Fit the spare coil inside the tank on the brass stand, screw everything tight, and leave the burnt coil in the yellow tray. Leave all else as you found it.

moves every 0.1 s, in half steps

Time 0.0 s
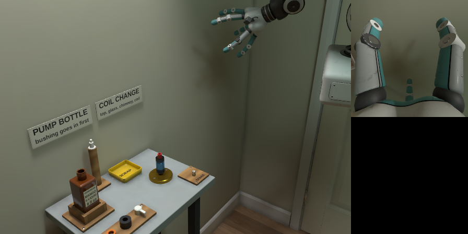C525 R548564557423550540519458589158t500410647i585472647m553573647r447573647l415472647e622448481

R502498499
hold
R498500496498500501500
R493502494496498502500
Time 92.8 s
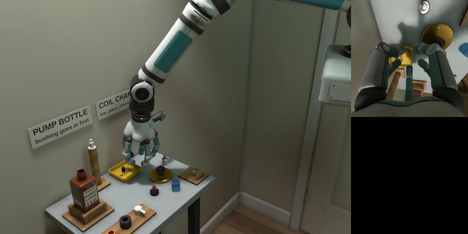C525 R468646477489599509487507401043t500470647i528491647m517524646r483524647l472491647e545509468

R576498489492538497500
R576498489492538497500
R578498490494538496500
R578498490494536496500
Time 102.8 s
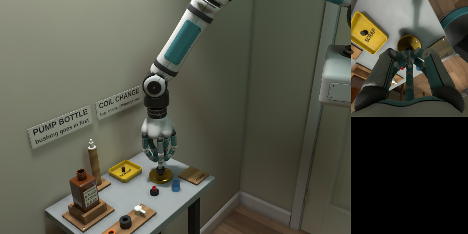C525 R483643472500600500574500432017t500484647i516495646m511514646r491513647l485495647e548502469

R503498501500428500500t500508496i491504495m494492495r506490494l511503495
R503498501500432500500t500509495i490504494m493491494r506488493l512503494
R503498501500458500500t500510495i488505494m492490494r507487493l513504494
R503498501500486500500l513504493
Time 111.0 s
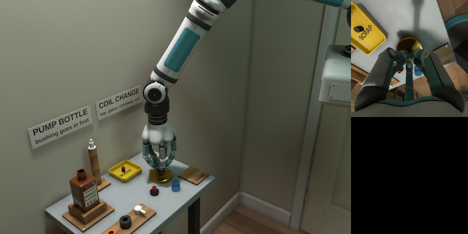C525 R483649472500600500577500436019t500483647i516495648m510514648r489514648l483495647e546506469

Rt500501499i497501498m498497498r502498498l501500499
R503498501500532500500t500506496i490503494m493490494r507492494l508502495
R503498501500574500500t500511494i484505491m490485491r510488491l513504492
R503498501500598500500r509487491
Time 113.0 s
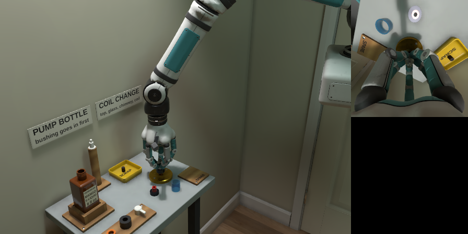C525 R483649472500600500454500589016t500484646i514495647m509513647r490513647l484495646e546506469

R503496503500604500500
R503498503500604500500
R503498501500604500500
R503496501500604500500
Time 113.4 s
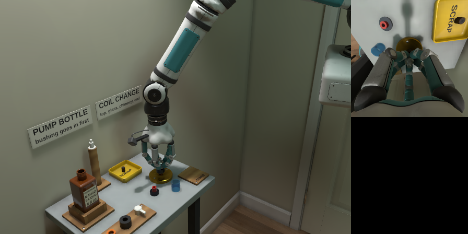C525 R483649472500600500531500595016t500484646i514495647m509513647r490513647l484495646e546506469

R503498501500604500500
R503498501500604500500
R503498501500604500500t500507497i490504495m493492495r507491495l510502495
R503498501500606500500t500499500i500500501m500499500r501500500l501500500
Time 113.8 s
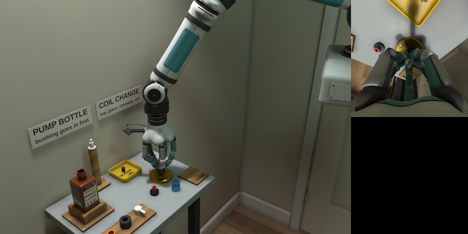C525 R483649472500600500590500544017t500484647i515495647m509513647r489513647l484495646e546506469

R503498501500586500500i501500500m501500500r500501500l499500500
R503498501500542500500m500500499
Rt500500499i501500499m500501499r499500499l500499499
Rt500499499r499500499l500499499
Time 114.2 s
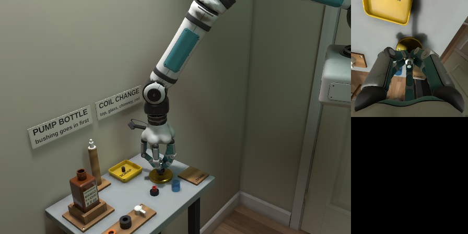C525 R483649472501600500599500517020t500482646i516494647m511514647r489515647l482495646e546506469

R503498501501500502500t500495499i505499499m502504499r497504499l496498499
Rt500495500i506499499m503506499r497504499l495497500
Rt500497501i505499500m502504500r498503500
R504498500500480500500l498499501
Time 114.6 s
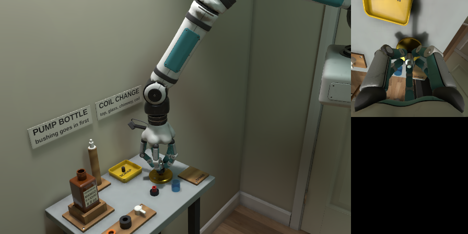C525 R483649472500600500598500519030t500477646i521493646m513519646r486518646l478492646e546506469

R503498501500438500500l501501501
R503498501500408500500m500499500r501500500
R503498501500398500500
R503498501500396500500
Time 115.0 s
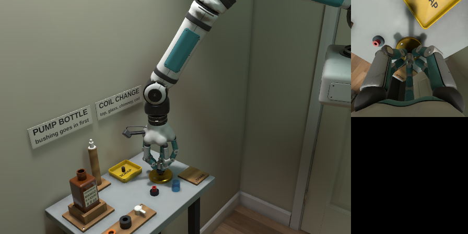C525 R483649472500600500565500576029t500478647i522493646m513518647r487518646l479493647e546506469

R503496501500396500500
R503496501500396500500
R503498501500396500500
R503498501500396500500
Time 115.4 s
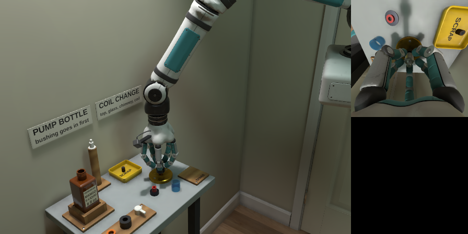C525 R483649472500600500491500600029t500478647i522493646m513518647r487518646l479493647e546506469

R503498501500396500500
R503498501500396500500
R503498501500396500500
R502498499500396500500
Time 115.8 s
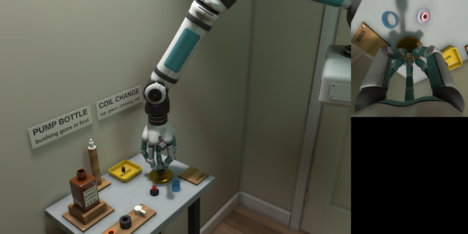C525 R483649472500600500423500563029t500478647i522493646m513518647r487518646l479493647e546506469

R502498499500396500500
R503498501500396500500
R503498501500396500500
R503496501500396500500
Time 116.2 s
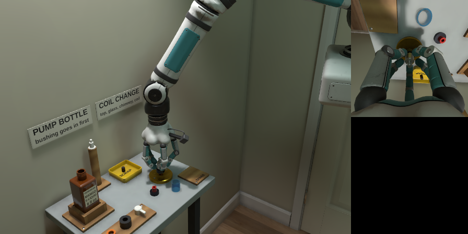C525 R483649472500600500401500489029t500478647i522493646m513518647r487518646l479493647e546506469

R503496501500396500500
R503498501500396500500
R503498501500396500500
R503498501500394500500
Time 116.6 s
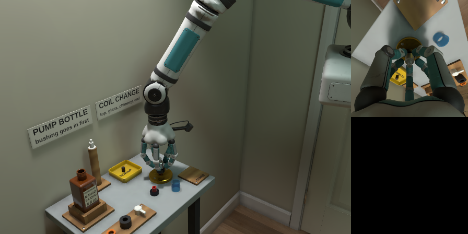C525 R483649472500600500438500421029t500478647i522493646m513518647r487518646l479493647e546506469

R503498501500394500500
R503498501500396500500
R503498501501396502500
R503498501501396502500
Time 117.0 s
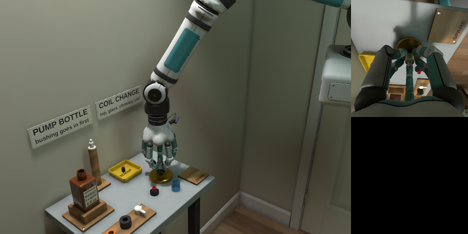C525 R483649472500600500513500401029t500478647i522493646m513518647r487518646l479493647e546506469

R502496499500396500500
R502496499500396500500
R503498501500396500500t500503500i498500500m499498500r501499500l503501500
R503498501500396500500t500505500i496501500m497496500r502496500l505502500
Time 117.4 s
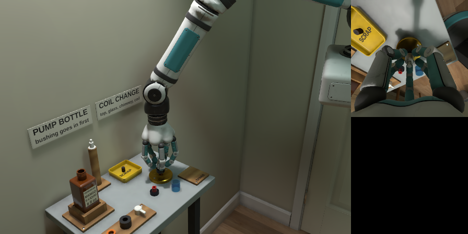C525 R483649472500600500580500440027t500479647i521493647m513517647r487518646l480494647e546506469

R503498501500404500500t500505500i495501500l505502500
R503498501500440500500t500506500i495502500m497496500r503496500l506502500
Rt500506500i495502500m497496500r503496500l506502500
Rt500500499i495502500m500499500r503496500l501500499
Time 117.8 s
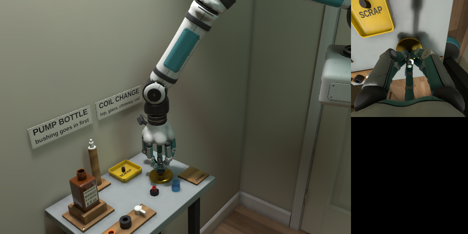C525 R483649472500600500596500473019t500484648i516495647m511515648r489514647l484495648e546506469

R503498501498508501500t500503498i498501499m498497498r502498499l504501498
R503500501498544501500t500509495i491503494m494491494r506492494l512504493
R503500501500582500500t500514493i485505490m489486490r510487490l519506489
R503498501500600500500t500516491i481507487m487483487r511483487l523506486
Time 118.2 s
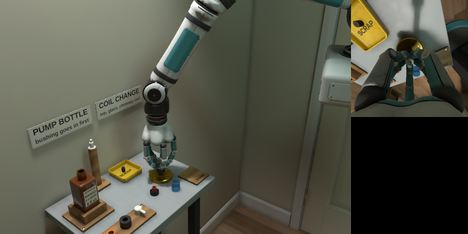C525 R483649472500600500576500436017t500485647i515495646m510513647r491514646l485496647e546506469

R503498501500604500500i482507489
R503496501500604500500t500515492
R503496501500604500500m486484488
R503498501500606500500r510484489l522504487
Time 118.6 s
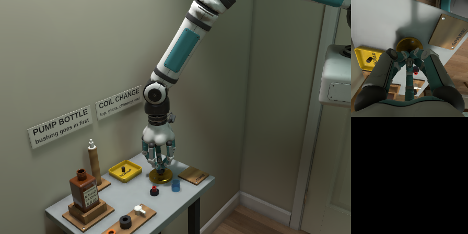C525 R483649472500600500507500400016t500485647i515495646m510513646r491513646l485496647e546506469

R503496501500606500500
R502496499500604500500
R502498499500604500500
R503498501500604500500
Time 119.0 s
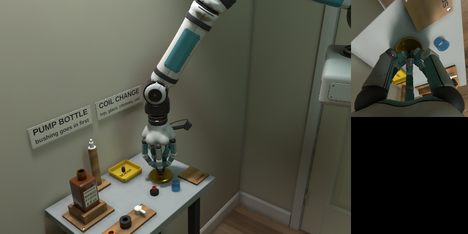C525 R483649472500600500434500425016t500485647i515495646m510513646r490513646l485496647e546506469

R501496502500604500500
R501498502500604500500
R501498502498604501500
R501496502498604501500
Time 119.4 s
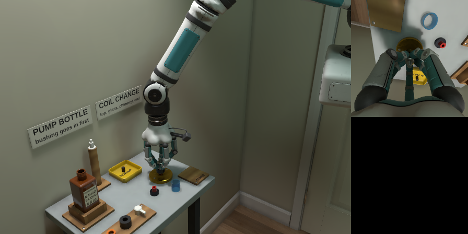C525 R483649472500600500400500494016t500485647i515495646m510513646r490513646l485496647e546506469

R501498502500604500500
R501498502500604500500
R501498502500606500500m486485488l522504487
R501498502501606502500
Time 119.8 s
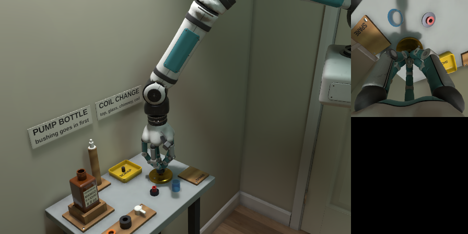C525 R483649472501600500426501568016t500485647i515495646m510513646r490513646l485496647e546506469

R501498502501604502500
R501498502500604500500
R502498504500604500500
R503498503501604502500
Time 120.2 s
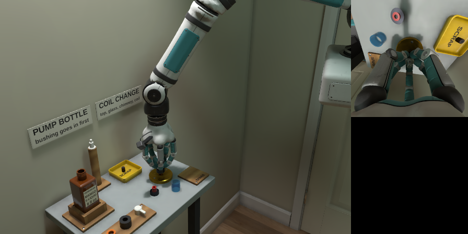C525 R483649472500600500496500600016t500485647i515495646m510513646r490513646l485495647e546506469

R503498503501604502500
R503498503500604500500
R503498503500604500500
R503498503500606500500t500514492i484507490m487487489r510485490l520503488
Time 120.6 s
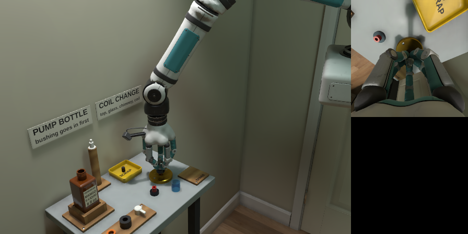C525 R483649472500600500569500573016t500485647i515495646m510513646r490513646l485495647e546506469

R503498503500606500500t500506497i493503496m494494496r505493496l510502495
R503498501500604500500t500499500i500499500m501500500r501500500l500501500
R503498501500576500500i501500500m501500500r500501500l499500500
R503498501500534500500t500499500i501500500m500501500
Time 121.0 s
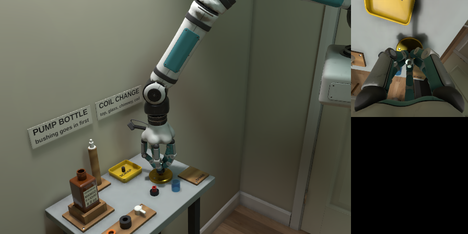C525 R483649472500600499599500517020t500483647i516494647m511514647r489515647l482495648e546506469

Rm500501499r499500499l500499499
Rt500498499i502500499m501502499r499501499l499499499
Rt500494499i506499499m503505499r496504499l495497499
R503498501501476502500i506499500m503504500r496505500l495497499
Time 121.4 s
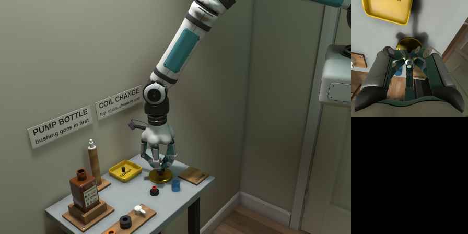C525 R483650472500600500598500519026t500479647i519494646m512517646r487517646l480494647e546506469

R503498501501436502500t500497500i504499501m501502501r498503501l497498500
R503496501500408500500i501500501r500501501l499500500
R503498501500400500500r501499500
R503498501500400500500r501499500
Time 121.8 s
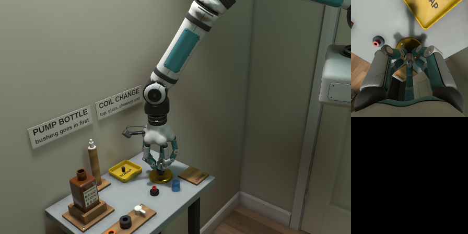C525 R483650472500600500565500576030t500477647i522493647m513518647r486519647l478493647e546506469

R504498500500400500500
R503496501500398500500l501500500
R503498501500398500500
R503498501500400500500
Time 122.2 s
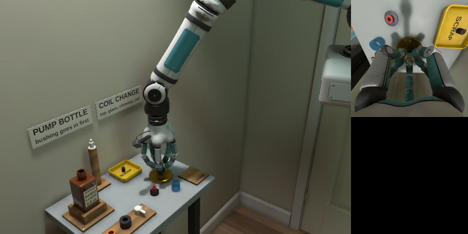C525 R483649472500600500493500600029t500477647i521493647m513518647r487518647l478493647e546506469

R503498501500400500500
R502496499500398500500
R502498499498398501500
R503498501498400501500
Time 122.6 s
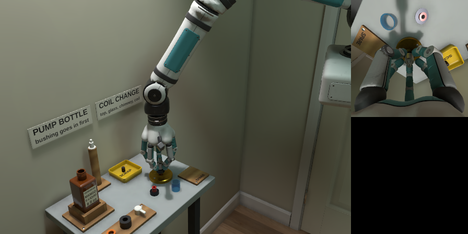C525 R483649472500600500426500567029t500477647i521493647m513518647r487518647l479493647e546506469

R503498503500400500500
R503498501500398500500t500501500i499500500m499499500r501499500l501500500
R502498499500398500500t500505500i496501500m497496500r503496500l504501500
R503498501500400500500t500505500i495502500m497495500l505502500
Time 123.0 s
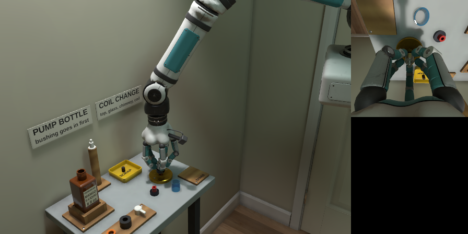C525 R483649472500600500400500496024t500480647i520494647m512516647r488516647l480493647e546506469

R503496501500430500500t500505500i495502500m497495500r503496500l505502500
R503496501501472502500t500505500i495502500m496495500r503495500l505502500
R503498501t500501500i494502500m499499499r503495500l506502500
Rt500503498i496501498m497495497r502497498l504501498
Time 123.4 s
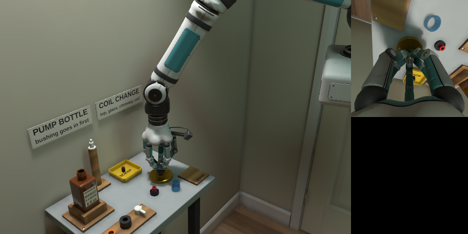C525 R483649472500600500403500474019t500482648i516495648m510515648r490513648l484495648e546506469

R503500501500530500500t500509494i488504492m492488491r508490492l512504492
R503500501499572498500t500513492i482505488m489483488r511486488l517506488
R503498501500596500500t500512494i484506490m489485490r510487490l516505490
R503496501500600500500i483507489m489484489r510486489l517504489
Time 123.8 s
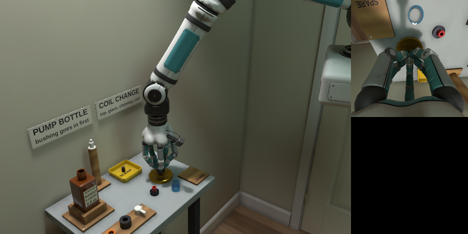C525 R483650472500600500404500528016t500484646i515494647m510513647r492513646l485496646e546506469

R503496501500600500500t500514492i481508487m487483487r510484488l519504488
R503496501500600500500t500515491i479509485m486481485r512482486l522504486
R503496501501600502500
R503496501501602502500
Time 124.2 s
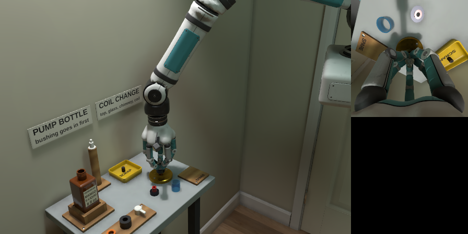C525 R483650472500600500450500587016t500484646i515494646m509513646r491513646l485496646e546506469

R503496501500602500500m487481486
R501496502498600501500
R501496502500600500500
R501496502500602500500
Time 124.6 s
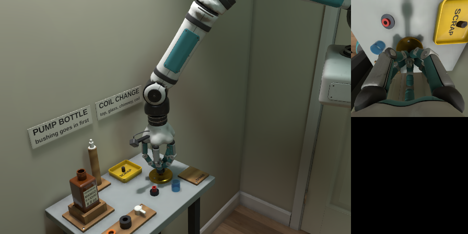C525 R483650472501600500524500597016t500484646i515493646m511512646r493514646l485497646e546506469

R501496502501602502500i479511485m485482486r510481487l522502486
R501496502501600502500i480513485r508480487l523501486
R501496502500570500500i481516485m482484486r506479487l522499486
R501496502500530500500
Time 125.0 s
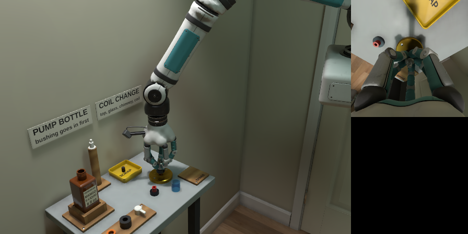C525 R483650472500600500574500567016t500484646i513491646m512509646r495515646l484499646e546506469

Ri482517486m480487487r504477487l523495487
Ri483518486r503476487l525494486
hold
Rt500516491i483518486m480489487r502476487l525493486
R503496501500502500500
R503494501m479489486r502475486l526492485
hold
Rm478490486r501475486
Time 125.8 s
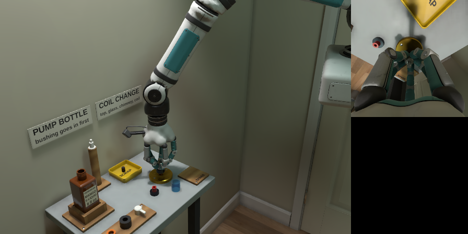C525 R483650472500600500575500566015t500484646i514494646m511510646r493514646l484495646e546506469

hold
hold
R502494499500532500500t501516490i483517486m478491487r502475486
R502494499500558500500
R502496499500544500500m476492486r507478486l526494485
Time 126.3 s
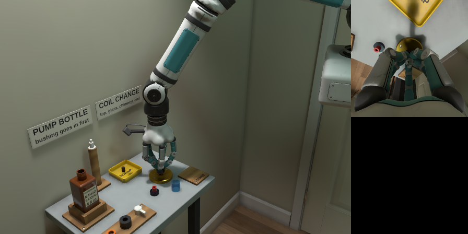C525 R483650472500600500587500550016t500486645i513495645m512510646r486511646l491487644e546506469

Rt501513493i486514489m476490486r514478484l514516489
Rt500513492i488512490r517482485
Ri488505492m477490486r519483485
R510496498500502500500t500509494i490503494m484489489r514486489l512511491
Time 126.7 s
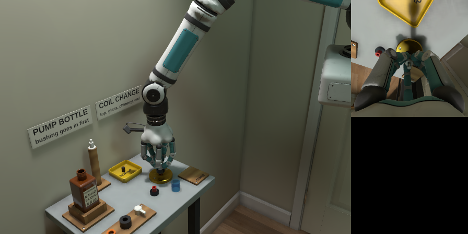C525 R482650473500600500590500544016t500487645i513501644m511511646r483511647l490489644e546506469

Rt500503498i497501498m494497497r504494497l505503497
Rt500499500i500501500m499500500r499499500l501499500
Ri500501500m499501500
Rt500500499i500501499m499501499r498500499l501500499
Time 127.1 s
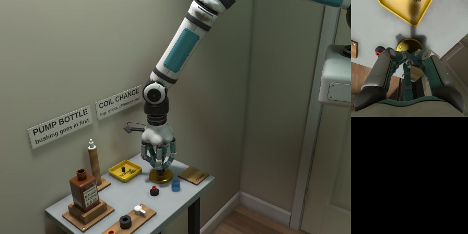C525 R483649472500600500590500543020t500484646i515499646m513511647r482511647l488487646e546506469

Rt500500499m499501499l501500499
Rt500498500i501501499m499503499r498503500l499500499
Rt500494500i506498499m502508499r498507500l494501500
Rt500491500i510494499m503509499r500509500l491500500
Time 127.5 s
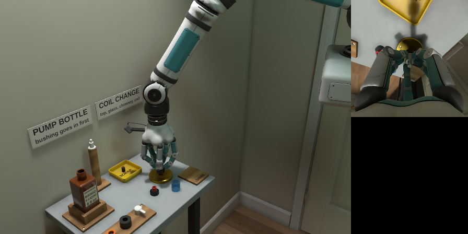C525 R483649472500600500590500543028t500480646i519498645m514516646r481515646l484487645e546506469

Rt500492501i510493500m503507500r502508500l490504501
Rt500495501i506495501
R502500504i502498502r502503500l495503501
Rl497502501
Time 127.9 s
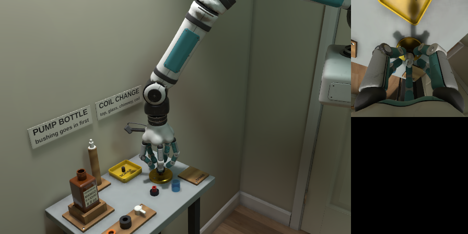C525 R483650472500600500590500543038t500474646i527492646m516521646r483521647l476491646e546506469

hold
hold
R503486501
R503474501500498500500
R503464501500484500500
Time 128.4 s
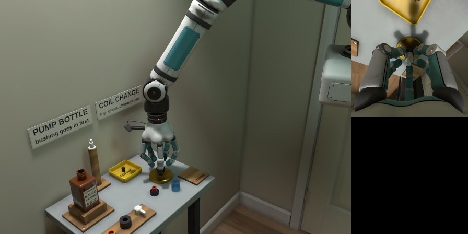C525 R483647473500600500590500544038t500474646i526492647m516521646r484522646l474492647e547504469

R506460498500468500500t500498500i501499500m501502500r499501500l498499500
R515460480500462500500t500496500i503498500m502504500r498503500l496499500
R531466461500462500500t500496500
R545484442500462500500
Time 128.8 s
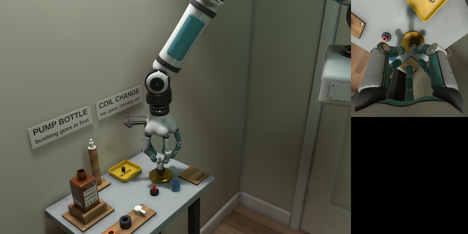C525 R486639468500600500575500566044t500470646i528491647m518524646r482524646l471491647e550497467

R550504435500462500500
R543530444500462500500
R529548461498462501500
R518548481497462499500
